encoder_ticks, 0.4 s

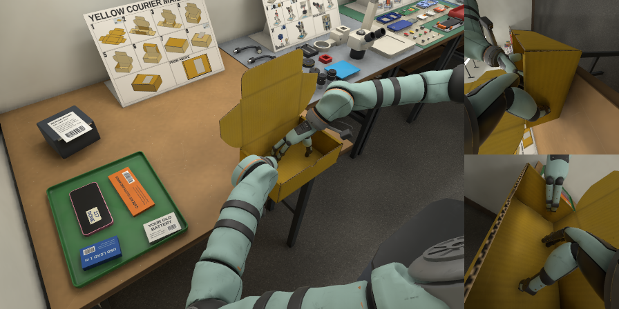R joints 59 36 -64 84 -122 51 151, 514 -28 13, 2 1 -100, 38 93 2, 81, tips 14 -5 103, 18 89 104, 3 90 105. L joints 36 46 -47 107 53 -45 -31, 513 111 42, 65 3 -76, -5 100 -1, 6, tips 10 -33 103, 16 -52 105, 5 -52 106. Torso joints 230. Base. Camera 117 458 647, 57 -40 -72, -57 -82 0
2725,2455,1317,2999,656,2632,3766,81,14,-5,103,18,89,104,3,90,105,2463,2570,1518,3261,2656,1542,1699,6,10,-33,103,16,-52,105,5,-52,106,230,0,0,2048

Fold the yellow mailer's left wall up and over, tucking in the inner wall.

2727,2447,1308,2982,659,2637,3758,80,14,-6,103,18,89,105,3,86,107,2425,2546,1525,3240,2565,1600,1664,0,11,-36,102,16,-50,105,5,-51,105,230,0,0,2048
